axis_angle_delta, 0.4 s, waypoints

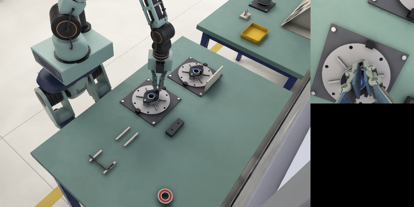R 350 187 924, -1 1 -100, 78 63 -1, 8. Camera 837 -453 1769, -39 51 -77, 75 66 5

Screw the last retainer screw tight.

position: 0.0 -0.1 -0.1; rotation: -0.02 0.00 -1.00 53.5; gripper: 0.0
